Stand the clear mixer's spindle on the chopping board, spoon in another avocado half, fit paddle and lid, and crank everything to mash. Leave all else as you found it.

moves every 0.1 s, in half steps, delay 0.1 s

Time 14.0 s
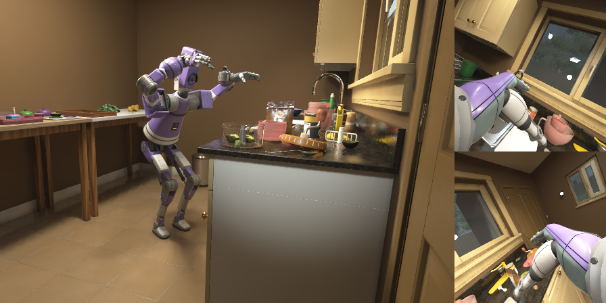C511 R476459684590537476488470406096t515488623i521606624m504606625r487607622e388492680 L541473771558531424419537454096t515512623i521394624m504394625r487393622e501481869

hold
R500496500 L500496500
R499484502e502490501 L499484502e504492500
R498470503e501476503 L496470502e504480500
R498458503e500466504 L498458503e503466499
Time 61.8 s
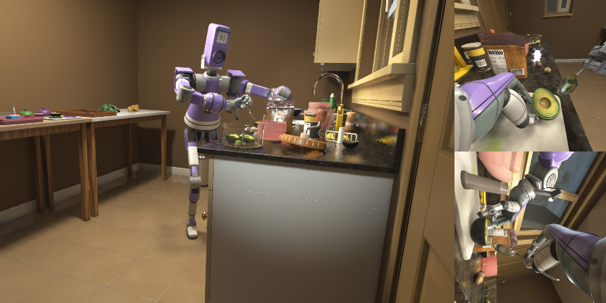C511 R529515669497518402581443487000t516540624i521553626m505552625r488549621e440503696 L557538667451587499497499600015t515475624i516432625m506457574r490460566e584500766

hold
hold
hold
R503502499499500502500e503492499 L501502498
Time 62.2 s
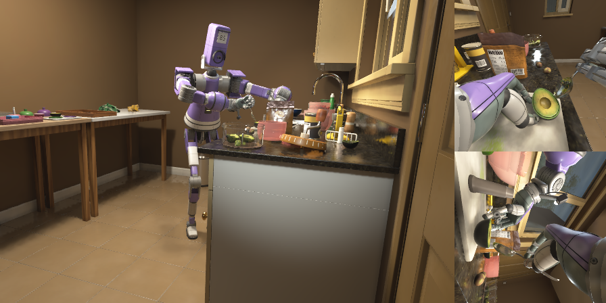C511 R531515669496519402584447487000t516540624i521553626m505552625r488549621e442502696 L557538667451587499497499600015t515475624i516432625m506457574r490460566e584500766

R504506498499500506500t500509497i499494497m500499499r499500500 L499504497
R505508499499500509500 L498506496
R504512498501500510500 L497506498
R501510498 L498500499
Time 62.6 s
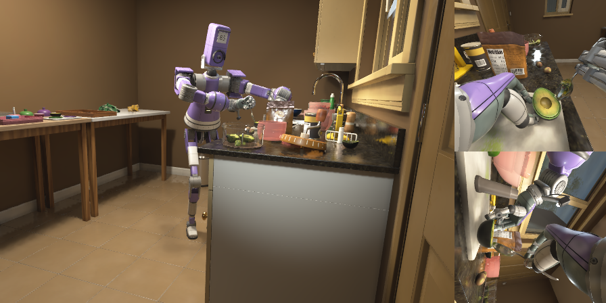C511 R532516669496518402586451487000t516540624i521553625m505552625r487550621e443501696 L557539666451587499497499600015t515475624i516432625m506457574r490460566e584500766

R498508499500500500500 L500496500
R497510501 L500494500
R498510499499500497500 L500494500
R498508499500500496500t500509497r501498499 L500494500
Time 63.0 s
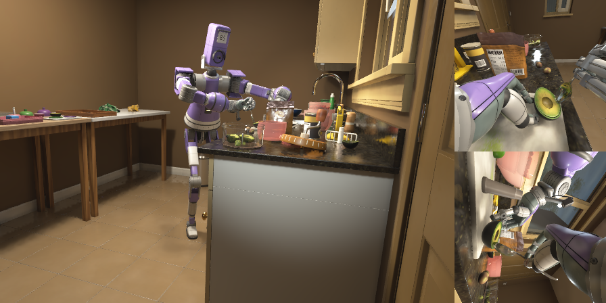C511 R532519669495518402587452487000t516540624i521553625m505553625r487550621e443502696 L557538666451587499497499600015t515475624i516432625m506457574r490460566e584500765

R497506501500500496500 L500494500
R496508500501500494500 L500494500
R495512501500500493500 L500492500
R493512500499500490500 L498492499
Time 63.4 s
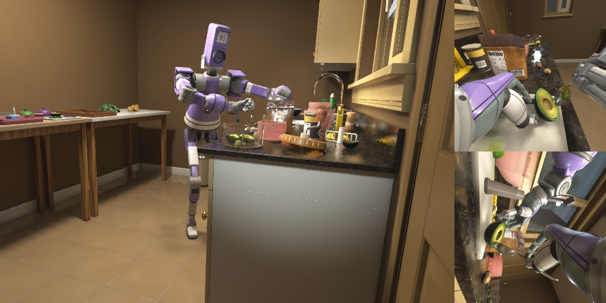C511 R531520668496519402585449487000t516540624i521553625m505552625r487549621e443503696 L557537667451587499497499600015t515475624i516432625m506457574r490460566e584500765

R493512500499500490500 L497492501
hold
R500504500 L500498500
hold
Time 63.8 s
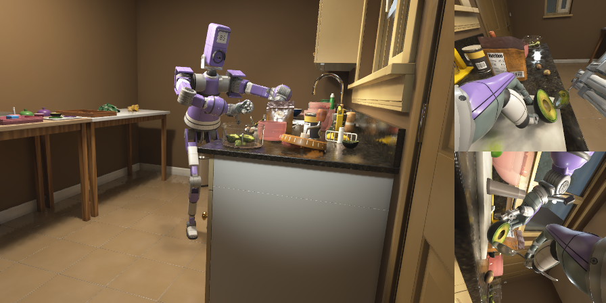C511 R530522669497518402582444487000t515540624i521554625m505552625r487549621e442506697 L556535667451587499497499600015t515475624i516432625m506457574r490460566e584499765

hold
hold
hold
hold
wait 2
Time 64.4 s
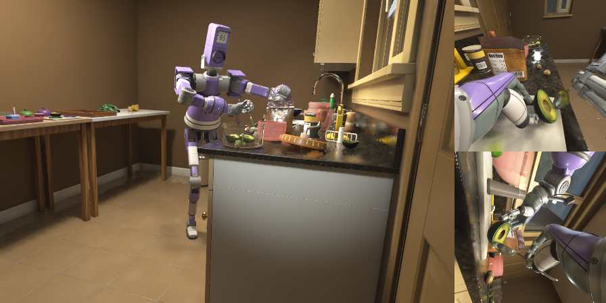C511 R530522669497518402582444487000t515540624i521554625m505552625r487549621e442506697 L556535666451587499497499600015t515475624i516432625m506457574r490460566e584499765

hold
hold
hold
hold
hold
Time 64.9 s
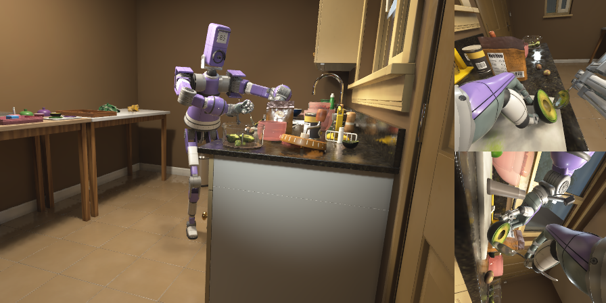C511 R530522669497518402582444487000t515540624i521554625m505552625r487549621e442506697 L556535666451587499497499600015t515475624i516432625m506457574r490460566e584499765

hold
hold
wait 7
R496506500501500491500 L500498500
R490512501501500482500e496512502 L500494500
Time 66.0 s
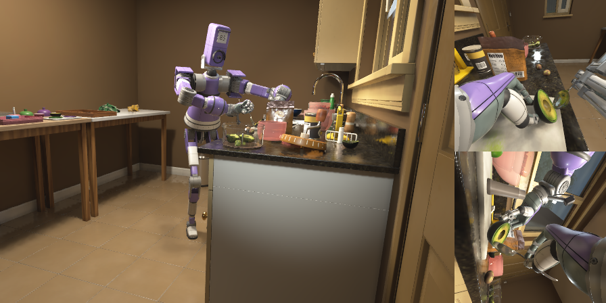C511 R530522669497518402582444487000t515540624i521554625m505552625r487549621e442506697 L556535666451587499497499600015t515475624i516432625m506457574r490460566e584499765

R488518500501500478500 L498492499
R488518500500500477500 L497492501
R488518500499500478500 L497494501
R488516500500500477500 L497494501
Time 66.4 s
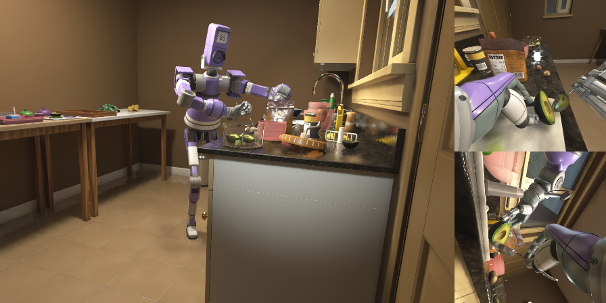C511 R528525669500519402573433487000t515540624i521553625m505552625r487549621e441510698 L556534666451587499497499600015t515475624i516432625m506457574r490460566e584499765

R486516501501500475500 L497494501
R481518501499500474500 L497496501
R481518501499500474500 L497496501
R482516499499500474500 L496496500
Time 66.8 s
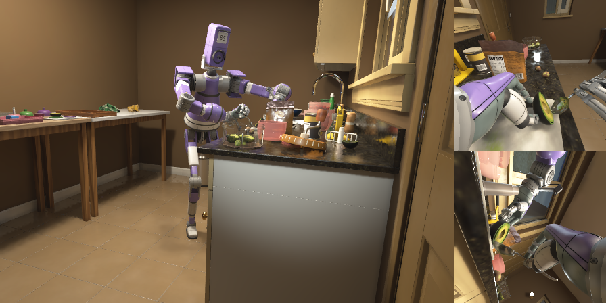C511 R525529669503518402560421487000t515540624i521553625m505552625r487549621e439516700 L555533667451587499497499600015t515475624i516432625m506457574r490460566e585498765

R482516499499500474500 L496496500
R484516500499500474500 L496496500
R484518500499500474500e492538521 L497496501
R486516501501500475500 L498496499
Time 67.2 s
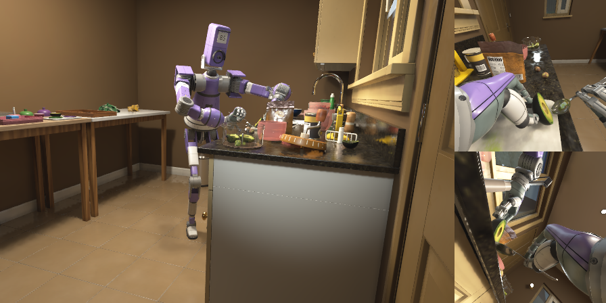C511 R522532669507517402544411488000t515540624i521553625m505552625r487549621e437521703 L555532667451587499497499600015t515475624i516432625m506457574r490460566e585498765

R490512501500502484500 L498498499
R497504501
hold
R500500500
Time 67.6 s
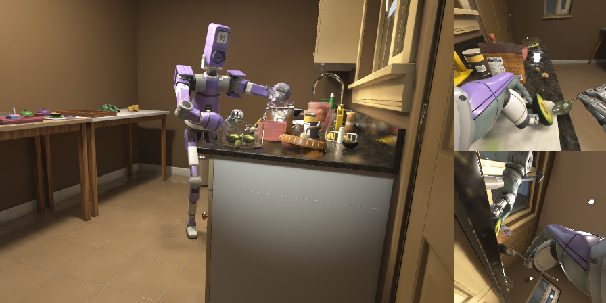C511 R520534669508516402533407487000t515540624i521553625m505552625r487549621e437526706 L554532666451587499497499600015t515475624i516432625m506457574r490460566e584498765

hold
Rt500510496m499500500r500499500
hold
hold
hold
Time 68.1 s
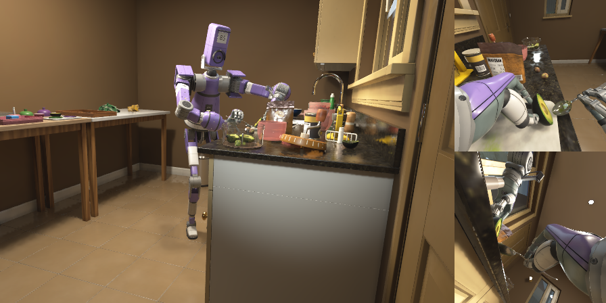C511 R520534669508516402533407487000t515540624i521553625m504553625r487549621e437526706 L554532666451587499497499600015t515475624i516432625m506457574r490460566e584498765

hold
hold
hold
hold
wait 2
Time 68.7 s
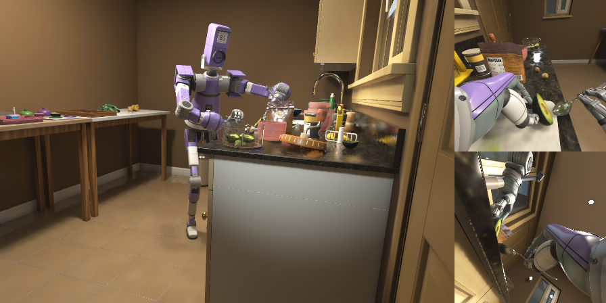C511 R520534669508516402533407487000t515540624i521553625m504553625r487550622e437526706 L554532666451587499497499600015t515475624i516432625m506457574r490460566e584498765

hold
hold
hold
hold
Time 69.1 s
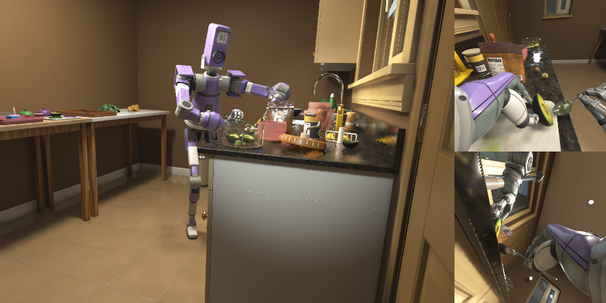C511 R520534669508516402533407487000t515540624i521553625m504553625r487550622e437526706 L554532666451587499497499600015t515475624i516432625m506457574r490460566e584498765

Rt499509497m501499500r501497499
hold
hold
hold
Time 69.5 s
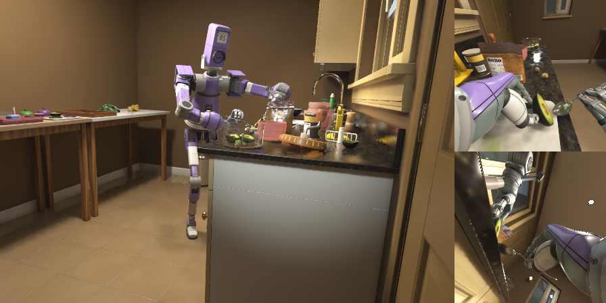C511 R520534669508516402533407487000t515540624i521553625m504553625r487549622e437526706 L554532666451587499497499600015t515475624i516432625m506457574r490460566e584498765

hold
hold
hold
hold
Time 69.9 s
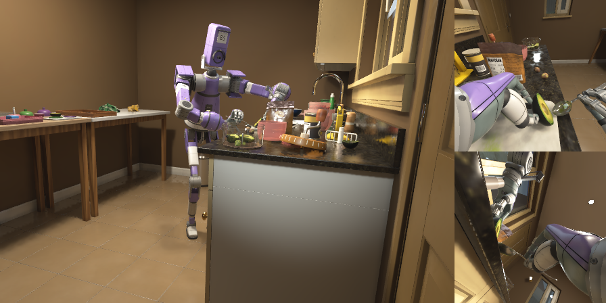C511 R520534669508516402533407487000t515540624i521553625m505553625r487549622e437526706 L554532666451587499497499600015t515475624i516432625m506457574r490460566e584498765

hold
hold
hold
R498500499 L497498501
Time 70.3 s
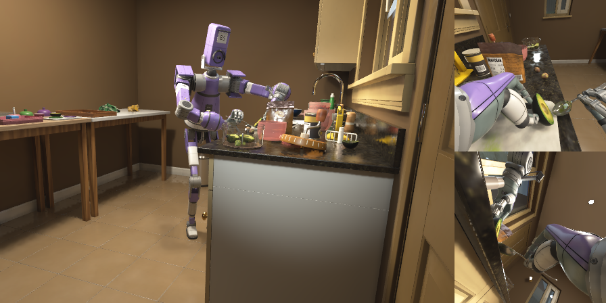C511 R520534669508516402533407487000t515540624i521553625m505553625r487549622e437526706 L554532666451587499497499600015t515475624i516432625m506457574r490460566e584498765

L496496500
R496500500501498498500 L496496500
R496500500 L496498500
R496502500 L495498501
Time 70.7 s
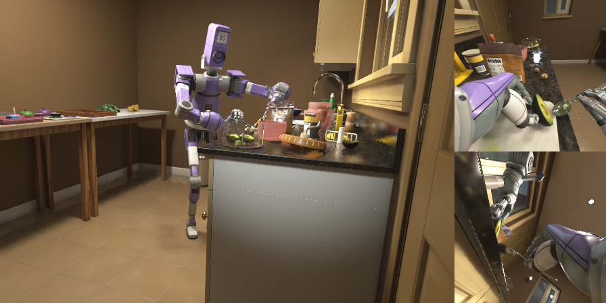C511 R519534669509516402533406487000t515540624i521553625m505553625r487549622e436526705 L554531666451587499497499600015t515475624i516432625m506457574r490460566e584498765

R496502500 L493496500
R496500500499502497500t500510497 L493496500
R497500498 L493498500
R497500498 L493498500
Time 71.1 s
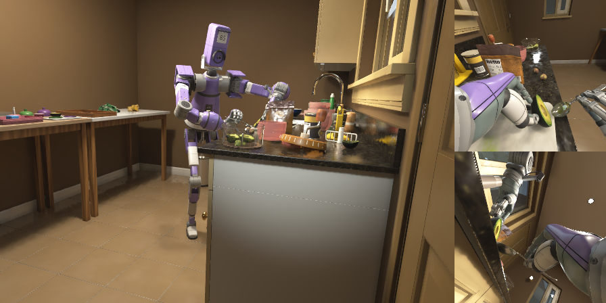C511 R518535669509516402532406487000t515540624i521553625m505553625r487549622e435526705 L552530667451587499497499600015t515475624i516432625m506457574r490460566e585497765

R496500500 L496498500
R496500500 L494496499
R496502500501500498500 L493496500
R496502500 L493498500
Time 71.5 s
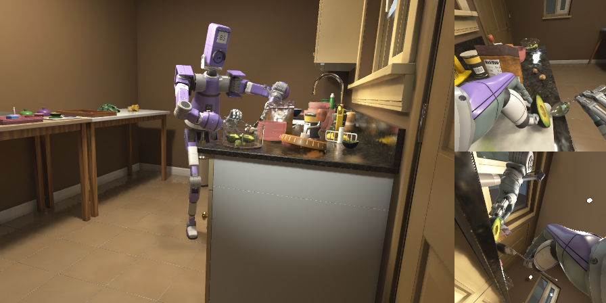C511 R518535668508516402532406487000t515540624i521553625m505553625r487549622e435526705 L551530667451587499497499600015t515475624i516432625m506457574r490460566e584497765

R496500500 L495498501
L493498500
R498500499499500497500 L494498499
R498500499
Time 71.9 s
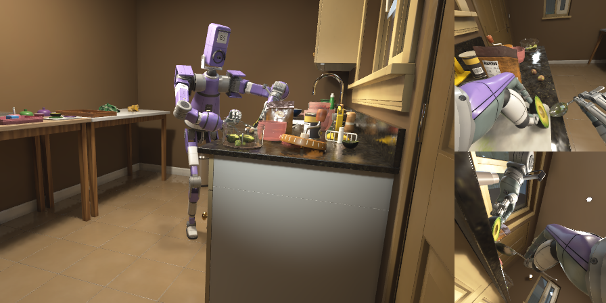C511 R517535668509516402531406487000t515540624i521553625m505553625r487549622e434527706 L550529667451587499497499600015t515475624i516432625m506457574r490460566e584497765

hold
hold
R505486503497504510500 L502500501
R511474502494510518500
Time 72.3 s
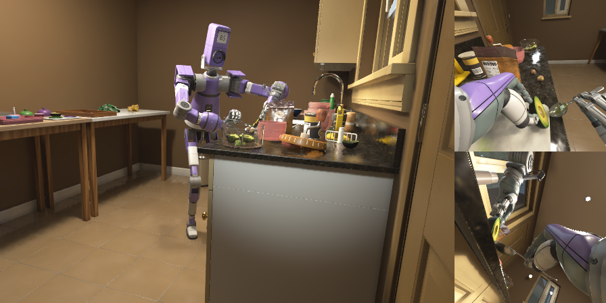C511 R517535668509516402530405487000t515540624i521553625m505553625r487549622e434527706 L549529666451587499497499600015t515475624i516432625m506457574r490460566e584497764

R513466501496508519500 L504502500
R513466501500502516500e506474485 L504502500
R511466502500500516500 L504502500
R512466500500500516500 L503502499
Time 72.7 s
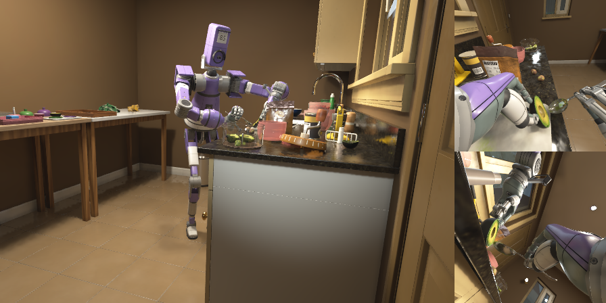C511 R519529668503515401540409488000t515540624i521553625m505553625r487549622e436523704 L550529667451587499497499600015t515475624i516432625m506457574r490460566e584497765

R519472499501500514500 L504504500
R528476500500500512500 L503506499
R532476500499500509500 L504508500
R531478499500500507500 L502506501
